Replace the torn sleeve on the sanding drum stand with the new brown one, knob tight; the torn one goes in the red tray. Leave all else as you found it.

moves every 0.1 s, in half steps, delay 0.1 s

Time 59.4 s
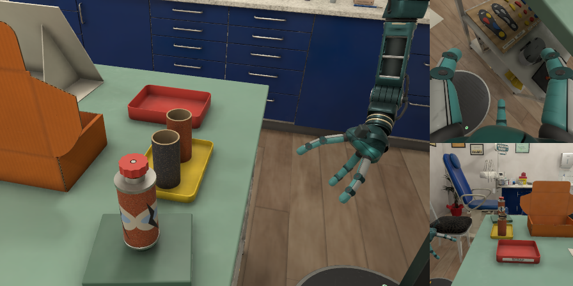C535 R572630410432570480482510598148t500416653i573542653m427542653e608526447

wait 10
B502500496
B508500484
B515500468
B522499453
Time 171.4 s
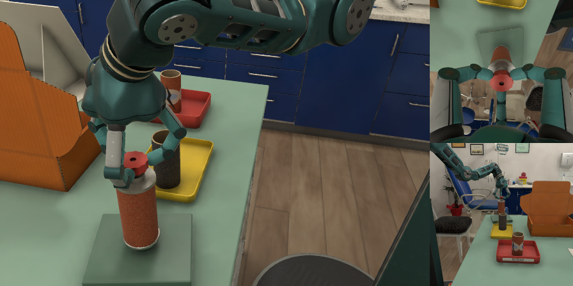C535 R475576343500600499575499434034t500476635i522513635m478513636e541527374

R498498499503604499500t500504498i494497497m507496496
R498498499502570501500t500501499i498499499m502499499
R498498499500528500500t500499500i500500501m499500500
Rt500499500i501500500m499501500
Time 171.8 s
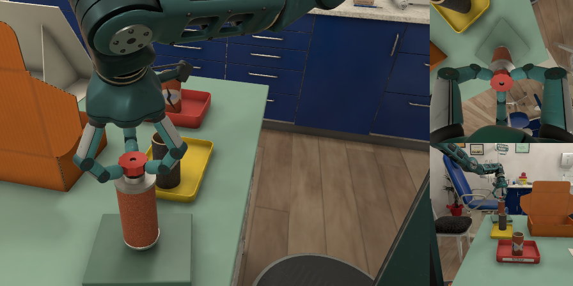C535 R475576343500600501523501403035t500475635i523513635m478513636e531513367

R500500500498488499500t500499500m499501500
R498500499498450499500
R501500498500412500500
R502500501500394500500
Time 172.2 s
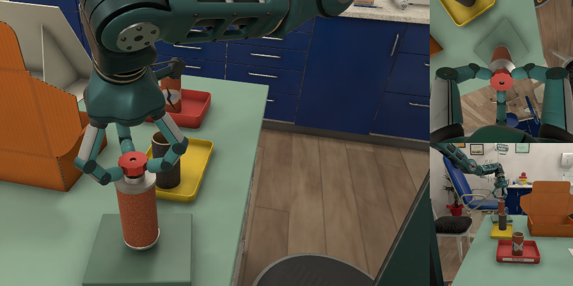C535 R475576343501600500545499411038t500473635i524514636m476514636e533516368

R501500503499390502500
R499500502499388502500
R499502502500390500500
R500502500500390500500
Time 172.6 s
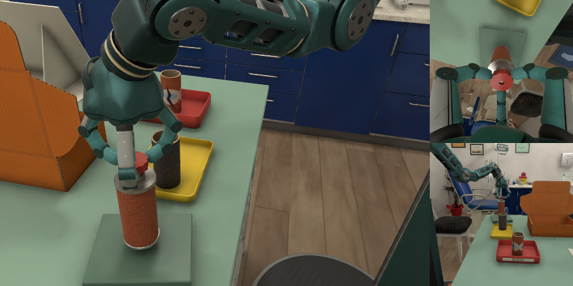C535 R475575343500600500596500473038t500473635i524514636m476514636e542529376

R499500502499398502500t500500501i501500501m502499501
R499500502499434502500t500502500i499499500m501499500
R499500502500478500500t500505499i494497498m505497498
R502502501500538500500t500507497i490494495m509495495
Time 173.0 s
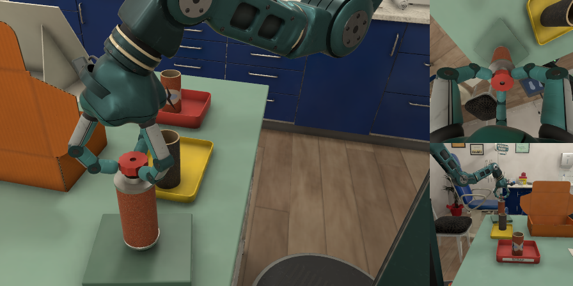C535 R475576343500600500595500531037t500474636i524514636m477513636e545534383

R502500501500588500500i492495495
R502500501500608500500
R500500500500612500500t500506497i492495495m509495495
R501500498500614500500
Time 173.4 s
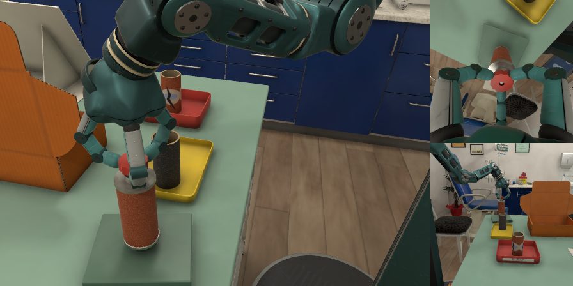C535 R475576343500600500596500471034t500476635i522513635m478513636e544531379

R501500498500614500500
R501500498501612498500
R501498498503606499500
R500498500503568499500
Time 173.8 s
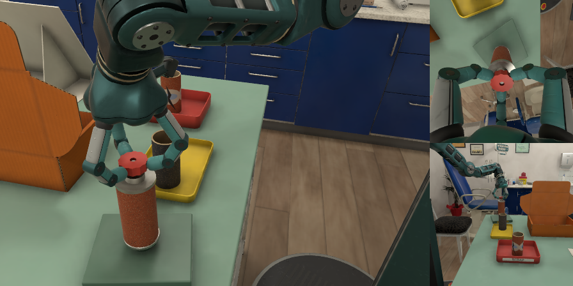C535 R475576343500600499543499410033t500476635i522513635m478513636e536520370

hold
hold
hold
R498498499500502500500t500503499i496498498m504497498
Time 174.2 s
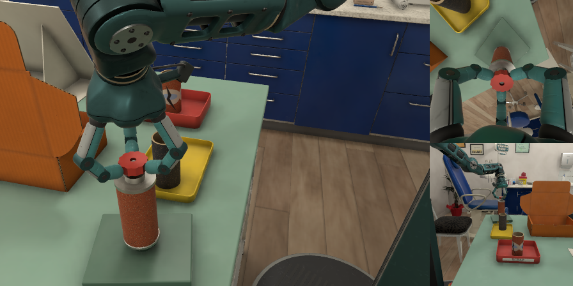C535 R475576344500600500524500403033t500476635i522513635m478513635e531514367

R499498497500506500500t500500499i499500500m501500500
R499500497500502500500t500499500i501500500m499500500
R498500499498488499500t500499500i501501500m499501500
R500500500498450499500t500499500
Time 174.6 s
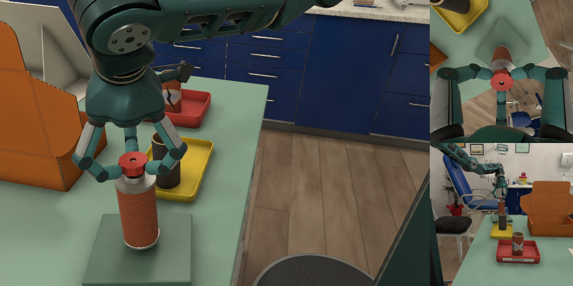C535 R475576343500600500524500403036t500474636i524514636m477513636e531513366

R501500498500412500500
R502500501502394501500
R501500503502390501500
R501500503500390500500t500501499
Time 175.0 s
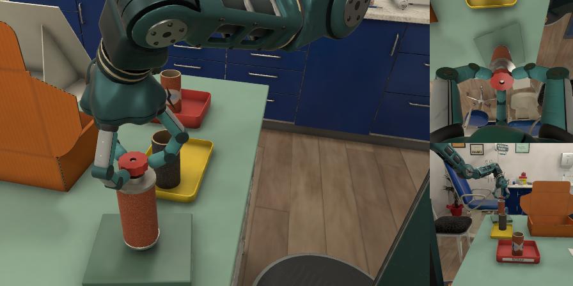C535 R475576343500600500577500436038t500473636i525514636m477513636e538524372

R501502503500390500500
R501502503500390500500t500499500
R499500502500398500500t500499501i498499500m502499500
R500500500499434502500i496498501m503498501
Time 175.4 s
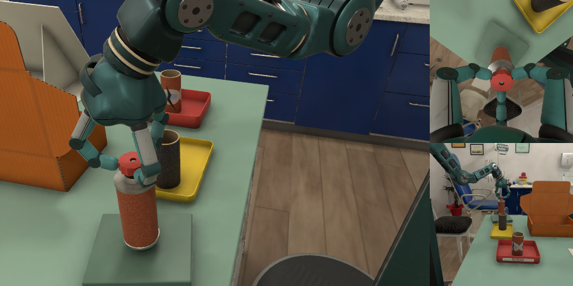C535 R475576343500600501599500512038t500473635i524514636m476514636e545533381

R502500501499478502500m500500501
R501502503498538499500t500503499i497498498m503498498
R502502501499586497500t500506498i493496496m507496495
R498502499501608498500t500508496i491495494m511494493
